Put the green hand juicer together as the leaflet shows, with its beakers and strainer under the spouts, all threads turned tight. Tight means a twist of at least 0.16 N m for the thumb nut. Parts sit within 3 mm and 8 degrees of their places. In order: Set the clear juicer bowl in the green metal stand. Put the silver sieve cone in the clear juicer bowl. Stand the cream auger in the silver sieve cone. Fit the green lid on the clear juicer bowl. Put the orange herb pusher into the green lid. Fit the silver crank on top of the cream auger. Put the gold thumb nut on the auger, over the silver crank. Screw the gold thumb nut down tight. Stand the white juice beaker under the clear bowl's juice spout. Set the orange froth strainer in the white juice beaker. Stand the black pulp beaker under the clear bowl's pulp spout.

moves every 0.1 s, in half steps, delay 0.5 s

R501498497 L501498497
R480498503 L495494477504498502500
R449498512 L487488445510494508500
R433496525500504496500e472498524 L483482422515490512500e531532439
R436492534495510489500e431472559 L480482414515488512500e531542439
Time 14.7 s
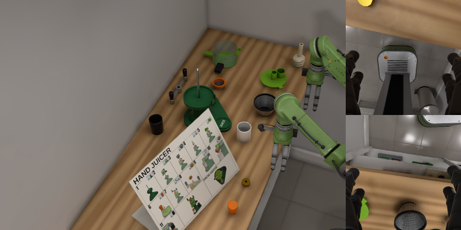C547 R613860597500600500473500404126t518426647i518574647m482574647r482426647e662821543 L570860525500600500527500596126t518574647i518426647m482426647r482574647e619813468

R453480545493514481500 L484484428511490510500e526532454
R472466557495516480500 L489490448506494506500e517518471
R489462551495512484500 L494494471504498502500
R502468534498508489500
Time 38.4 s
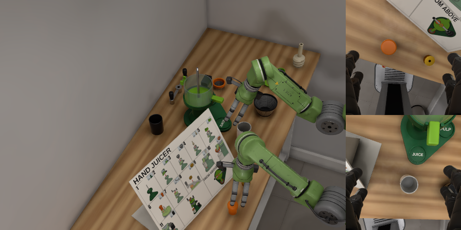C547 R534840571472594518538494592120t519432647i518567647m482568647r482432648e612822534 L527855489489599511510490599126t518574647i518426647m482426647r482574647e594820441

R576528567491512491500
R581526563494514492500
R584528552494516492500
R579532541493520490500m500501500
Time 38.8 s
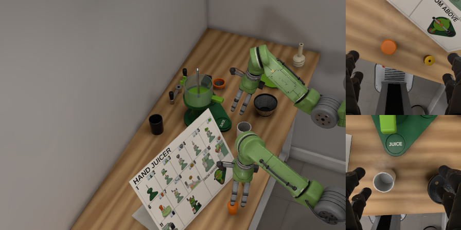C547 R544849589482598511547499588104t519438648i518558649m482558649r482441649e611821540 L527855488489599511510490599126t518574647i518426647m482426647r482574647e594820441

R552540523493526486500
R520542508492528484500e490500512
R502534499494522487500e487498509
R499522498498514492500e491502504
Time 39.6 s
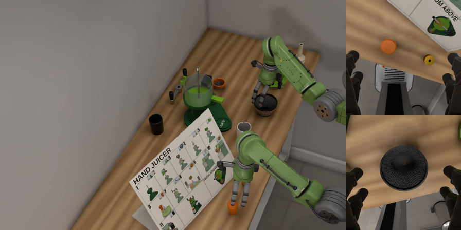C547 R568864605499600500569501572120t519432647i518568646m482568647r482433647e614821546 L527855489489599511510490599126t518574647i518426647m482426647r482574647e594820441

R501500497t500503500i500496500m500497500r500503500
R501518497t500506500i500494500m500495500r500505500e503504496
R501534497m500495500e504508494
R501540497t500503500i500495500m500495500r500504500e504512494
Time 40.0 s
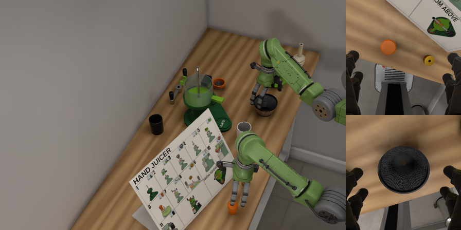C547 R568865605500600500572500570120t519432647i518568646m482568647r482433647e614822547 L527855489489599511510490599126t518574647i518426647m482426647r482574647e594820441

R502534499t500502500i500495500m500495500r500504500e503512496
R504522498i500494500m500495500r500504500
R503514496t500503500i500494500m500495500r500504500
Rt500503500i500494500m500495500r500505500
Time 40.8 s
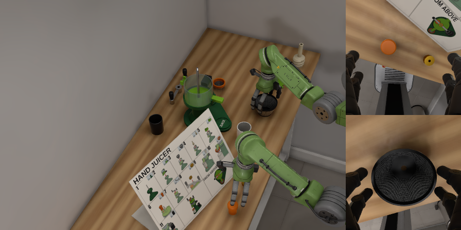C547 R568875605500600500572500570100t519440647i518556646m482558647r482442647e615824545 L527855489489599511510490599126t518574647i518426647m482426647r482574647e594820441

Rt500501500i500496500m500497500r500504500
Rt500505500i500488500m500491500r500511501
Rt500511501i500481500m500484500r500518501
Rt500513501i500480500m500481500r500520501
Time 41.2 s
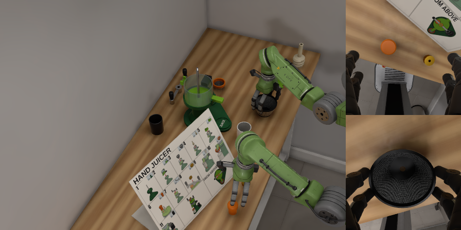C547 R568875605500600500572500570092t519444647i518552646m482552647r482445646e615825545 L527855489489599511510490599126t518574647i518426647m482426647r482574647e594820441

Rm500482500
Rr500519500
R501494497
R501478497
R501458497
R495430498504502504500
R482406500511504508500
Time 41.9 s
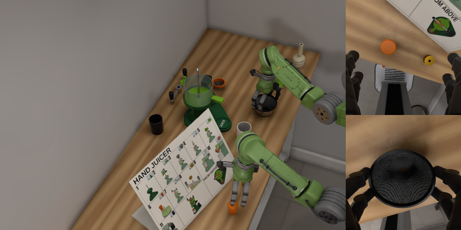C547 R568875605500600500572500570089t519445647i518551646m482550647r482446647e615825545 L527855489489599511510490599126t518574647i518426647m482426647r482574647e594820441

R462402501511506508500
R442410500508504507500
R429418502505504506500
R425420502504504504500
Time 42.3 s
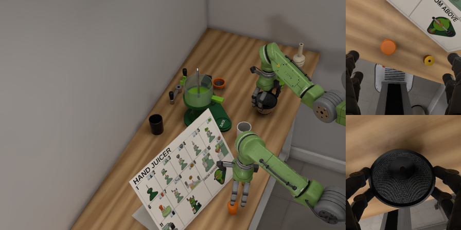C547 R567867605499600501572500569089t519445647i518550646m482550647r482446647e615821545 L527855489489599511510490599126t518574647i518426647m482426647r482574647e594820441

R426422499504502504500
R428418496504502504500
R431418492
R431416492504502503500
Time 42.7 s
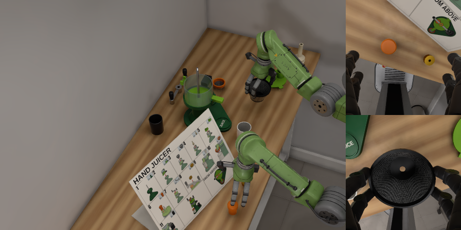C547 R556848606494599508574500567089t519445647i518550646m482550647r482446647e609813549 L527855488489599511510490599126t518574647i518426647m482426647r482574647e594820441

R430416490504502503500
R432416489501502502500
R431418488501502502500
R431416488501504502500
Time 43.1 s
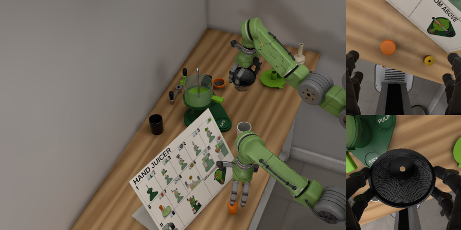C547 R540832606492599510576499565089t519445647i518550646m482550647r482446647e598802554 L527855489489599511510490599126t518574647i518426647m482426647r482574647e594820441

R428418485
R425420484498502501500
R419430482498502501500
R416442484498504501500
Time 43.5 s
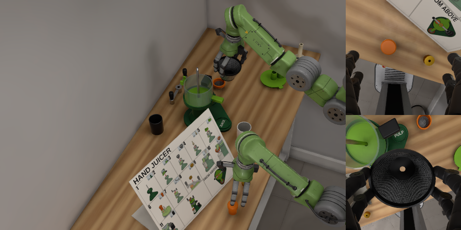C547 R523813604492599511577499564089t519445647i518550646m482550647r482446647e586787557 L527855489489599511510490599126t518574647i518426647m482426647r482574647e594820441

R427466488492508497500
R447488493487510493500
R474504497487508493500
R493510499491506496500
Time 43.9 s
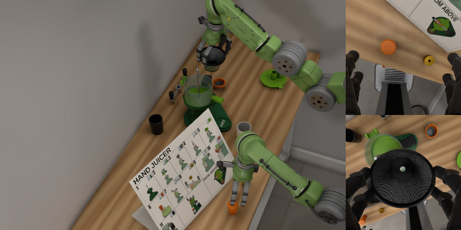C547 R506798601494599510578499562089t519445647i518550646m482550647r482446647e573770560 L527855489488599511510490599126t518574647i518426647m482426647r482574647e594820441

R504508498495504498500
R505502497
hold
R503498496501500502500
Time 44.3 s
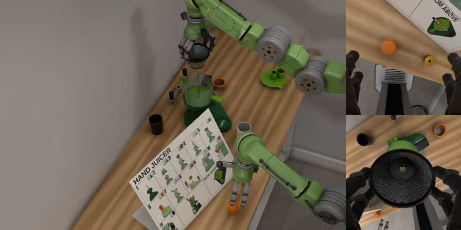C547 R496795600499600502582499558089t519445647i518550646m482550647r482446647e561759563 L527855489489599511510490599126t518574647i518426647m482426647r482574647e595820441

hold
hold
hold
hold
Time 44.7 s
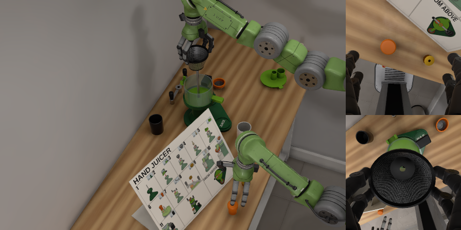C547 R496797600500600500583500556089t519445647i518550646m482550647r482446647e560758564 L527855489489599511510490599126t518574647i518426647m482426647r482574647e595820441

R504498496
R504498494
hold
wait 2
R505500497
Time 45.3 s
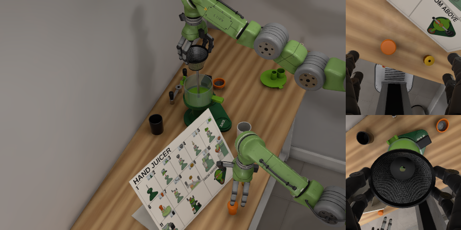C547 R496797600500600500583500556089t519445647i518550646m482550647r482446647e561759564 L527855489489599511510490599126t518574647i518426647m482426647r482574647e595820441

R507504496
R509508496
R507508496
R505508497
R504508496
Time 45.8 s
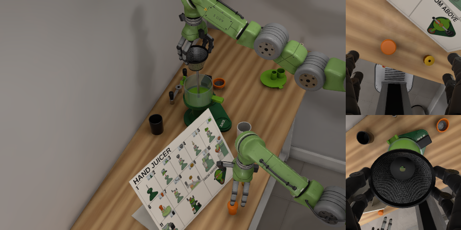C547 R496797600500600500583500556089t519445647i518550646m482550647r482446647e561759564 L527855489489599511510490599126t518574647i518426647m482426647r482574647e594820441

R504508496
R503508496
R503506496
R504506496
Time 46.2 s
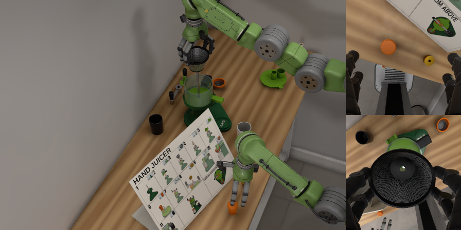C547 R497799600500600500583500556089t519445647i518550646m482550647r482446647e561761564 L527855489489599511510490599126t518574647i518426647m482426647r482574647e594820441

R504508496
R503508496
R503504496
hold
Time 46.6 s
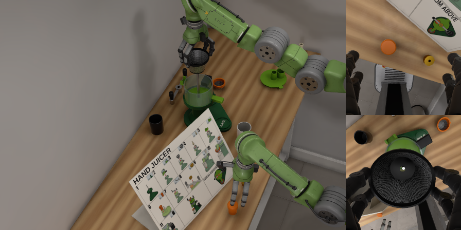C547 R497801600500600500583500556089t519445647i518550646m482550647r482446647e561763564 L527855489489599511510490599126t518574647i518426647m482426647r482574647e594820441

hold
hold
R504532496
R504570496
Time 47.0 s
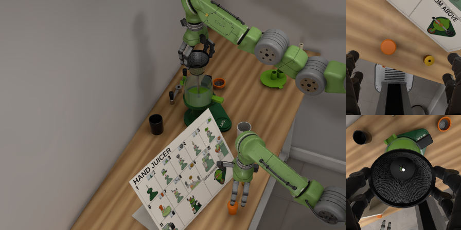C547 R497803600500600500583500556089t519445647i518550646m482550647r482446647e561765564 L527855489489599511510490599126t518574647i518426647m482426647r482574647e594820441

R503592496500500500500
R501588497
R503586496
R504580496
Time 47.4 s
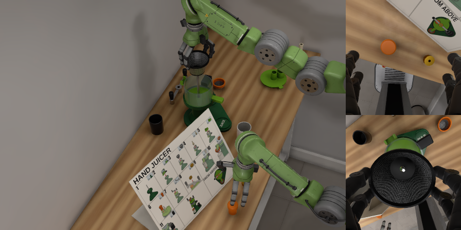C547 R497808600500600500583500556089t519446647i518551646m482550647r482446647e561767564 L527855489489599511510490599126t518574647i518426647m482426647r482574647e594820441

R504558496
R503532496
R503514496
R503506496
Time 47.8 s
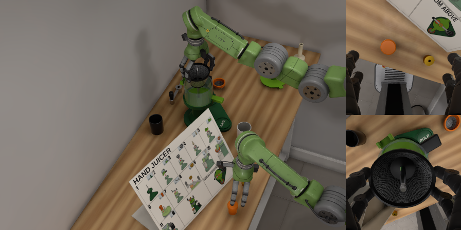C547 R497825600500600500583500556089t519446647i518551646m482550647r482446647e562784564 L527855489489599511510490599126t518574647i518426647m482426647r482574647e594820441

hold
R503500496
hold
hold
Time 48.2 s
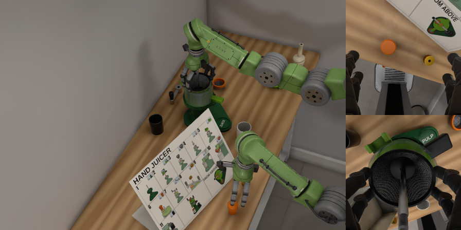C547 R497834600500600500583500556089t519446647i518551646m482550647r482446647e563791563 L527855489489599511510490599126t518574647i518426647m482426647r482574647e595820441

Rt500506500i500490500m500491500r500509500
Rt500501500i500500501m500500501r500500501
Rt500499500i500501500m500501500r500499500
Rt500498500i500501500m500502500r500499500
R503498496t500498500i500501500m500502500r500498500
R503488496t500497500i500502500m500503500r500497500
R504456498t500495500i500509500m500510500r500493500
R504422498i500508500m500508500r500496500
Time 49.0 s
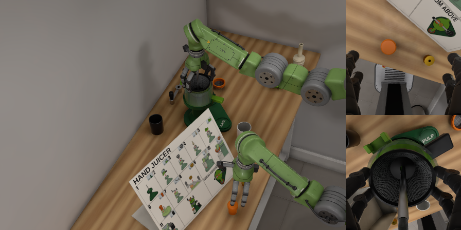C547 R497834600500600500583500556092t519444647i518553647m482552647r482445647e563791563 L527855489489599511510490599126t518574647i518426647m482426647r482574647e594820441

R503406496t500498500m500505500
R504412496
R503442496
hold
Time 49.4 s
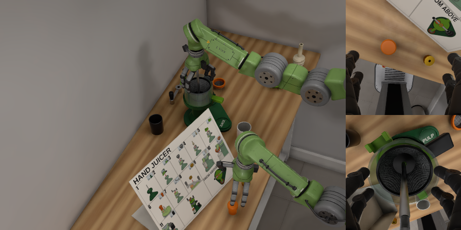C547 R497831600500600500583500556099t519441647i518556647m482556647r482441647e562788563 L527855489489599511510490599126t518574647i518426647m482426647r482574647e594820441

hold
hold
hold
hold
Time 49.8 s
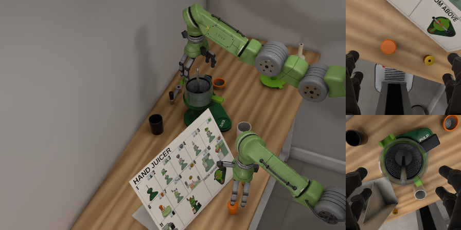C547 R497814600500600501583500556107t519439647i518561647m482561647r482439647e562775564 L527855488489599511510490599126t518574647i518426647m482426647r482574647e594820441

R504514496499516498500t500506500i500495500m500495500r500505500
R505532502496530496500t500512500i500489500m500490500r500510500
R516540528496532496500t500511500i500488500m500489500r500511500e498512523
R530534559498528496500t500507500i500488500m500489500r500511500e509502536
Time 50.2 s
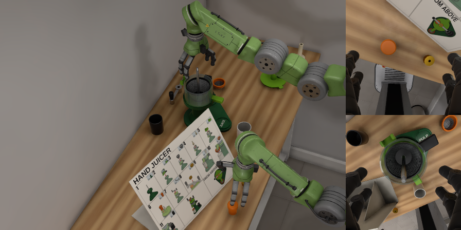C547 R497814600500600500583500556107t519439647i518561647m482561647r482439647e562775564 L527855489489599511510490599126t518574647i518426647m482426647r482574647e594820441

R549528580499522498500t500504500i500488500m500489500r500511500e518506545
R564520584500516500500t500504500i500488500m500488500r500511500e528512546
R577518578500510500500t500506500i500488500m500488500r500512500
R584518570500508500500t500507500i500490500m500488500r500512500
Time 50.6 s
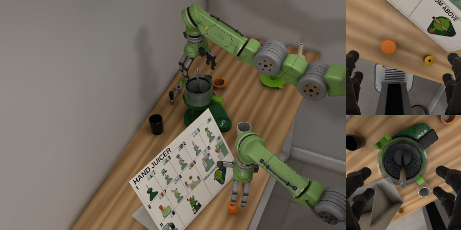C547 R498821604503600498592498540085t519450647i518550647m482551647r482449647e561777566 L527855488489599511510490599126t518574647i518426647m482426647r482574647e595820441

R590522560499508498500t500508500i500495500m500495500r500505500
R593520556501508497500t500510500i500496500m500496500r500505500
R595522555502508499500t500501499m500497499r500503499
R596520553500508500500t500504499i500490498m500490498r500511498
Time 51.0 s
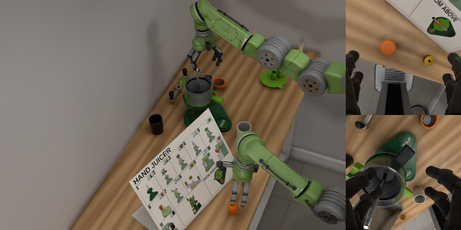C547 R510825620503600497595498530068t519454647i518538647m482539647r482460647e568780575 L527855489489599511510490599126t518574647i518426647m482426647r482574647e595820441

R598520549500506500500t500504500i500499500m500499500r500501500
R600518548502506499500t500504500i500496500m500497500r500503500
R599518546502508499500t500509499i500492498m500492498r500508498
R599516546502508499500t500502500i500503500m500503500r500497500
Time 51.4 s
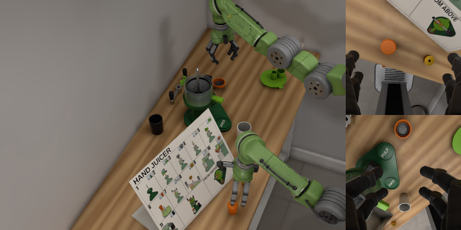C547 R529830633503600497597498524052t519464647i518532647m482532647r482468647e579786580 L527855489489599511510490599126t518574647i518426647m482426647r482574647e594820441

R601516546502506499500m500505501r500495501
R602514543502506499500
R602514543502506499500
R602514543502508499500
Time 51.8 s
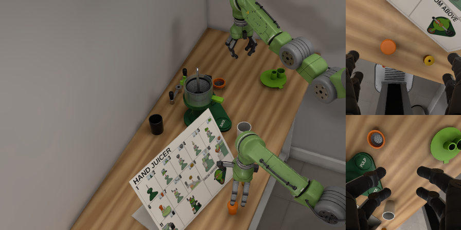C547 R552835645503600497598498518037t519471646i518524645m482524645r482476645e590791584 L527855489489599511510490599126t518574647i518426647m482426647r482574647e594820441

R603514540500508500500
R603512540502506499500
R603512540503506501500
R603514540503508501500
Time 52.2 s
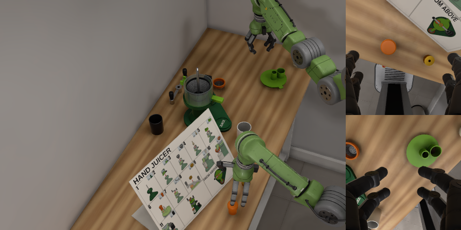C547 R573839655502600498599498514045t519469646i518531646m482531647r482469647e601794587 L527855489489599511510490599126t518574647i518426647m482426647r482574647e594820441

R604514537503508501500
R599518537502510499500
R582534530503516501500
R560550521504522503500
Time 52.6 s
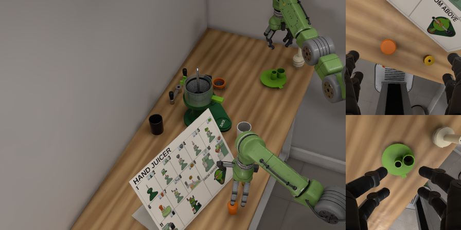C547 R592842663502600498600498509046t519469646i518531646m482531647r482469647e612795591 L527855489489599511510490599126t518574647i518426647m482426647r482574647e594820441

R533548508503520501500
R512532501503514501500
R500514496
R500502496502502499500
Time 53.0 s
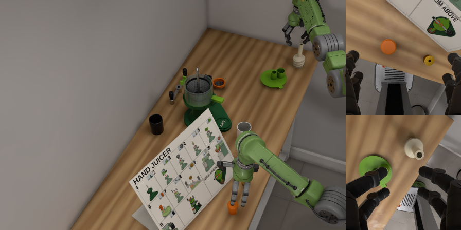C547 R612847672501600499600499501046t519469646i518531646m482531647r482469647e621797596 L527855489489599511510490599126t518574647i518426647m482426647r482574647e594820441

hold
hold
hold
hold
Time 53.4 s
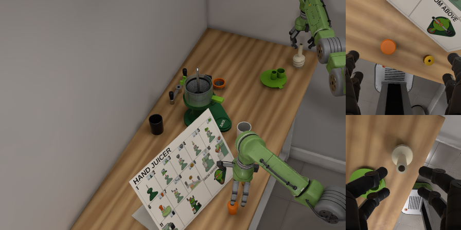C547 R616855673500600500600500490046t519469646i518531646m482531647r482469647e624802597 L527855489489599511510490599126t518574647i518426647m482426647r482574647e594820441

R499498498
hold
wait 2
R501532497t500502500i500498500m500497500r500503500
R499564498t500505500i500496500m500495500r500505500
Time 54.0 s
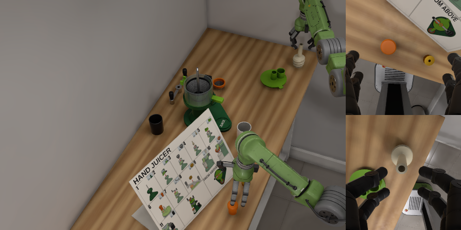C547 R616855673500600500600500490046t519469646i518531646m482531647r482469647e623802596 L527855489489599511510490599126t518574647i518426647m482426647r482574647e594820441

R499578498i500496500m500495500r500505500
R499566498t500505500i500496500m500495500r500505500
R501544497t500504500i500496500m500495500r500505500
R503520496t500505500i500496500m500495500r500505500
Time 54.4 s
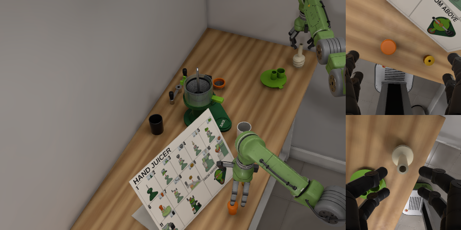C547 R616855673500600500600500490046t519469646i518531646m482531647r482469647e623803597 L527855489489599511510490599126t518574647i518426647m482426647r482574647e594820441

Rt500504500i500496500m500495500r500505500
Rt500504500i500496500m500495500r500505500
Rt500504500i500496500m500495500r500505500
Rt500504500i500496500m500495500r500505500
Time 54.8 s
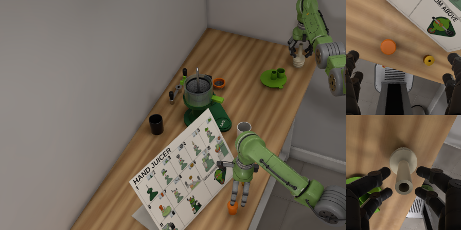C547 R615871673501600499600499490035t519475646i518526646m482525647r482475647e623808596 L527855489489599511510490599126t518574647i518426647m482426647r482574647e594820441

Rt500504500i500496500m500495500r500505500
Rt500504500i500496500m500495500r500505500
Rt500504500i500496500m500495500r500505500
Rt500499500i500496500m500496500r500504500
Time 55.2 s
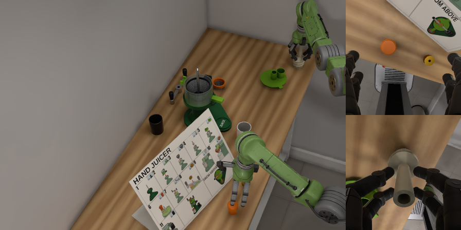C547 R616872673500600500600500490024t519481646i518521646m482518647r482482647e623809596 L527855488489599511510490599126t518574647i518426647m482426647r482574647e594820441

Rt500503498i500495498m500495498r500505498
Rt500508496i500489495m500490495r500510495
Rt500513495i500485494m500486493r500514493
Rm500489495
